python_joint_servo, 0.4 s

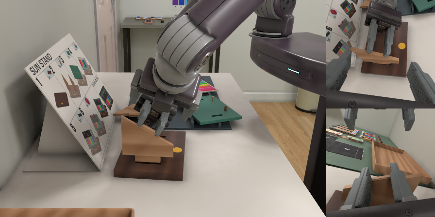R joints -13 49 65 41 -58 -76 171, 530 106 114, 37 93 0, 81 -32 49, 33. L joints 17 37 44 43 -136 -81 -154, 529 174 187, -6 -73 -68, -88 36 -31, 94. Torso joints 719. Base. Camera 711 792 443, -27 -88 -38, -96 29 1
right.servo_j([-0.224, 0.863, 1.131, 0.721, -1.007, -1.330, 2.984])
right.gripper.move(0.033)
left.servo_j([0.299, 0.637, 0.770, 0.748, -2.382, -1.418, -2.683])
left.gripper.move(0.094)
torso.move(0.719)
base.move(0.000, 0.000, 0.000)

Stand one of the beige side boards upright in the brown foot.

right.servo_j([-0.226, 0.906, 1.115, 0.700, -1.004, -1.332, 2.978])
right.gripper.move(0.023)
left.servo_j([0.299, 0.640, 0.769, 0.746, -2.382, -1.419, -2.682])
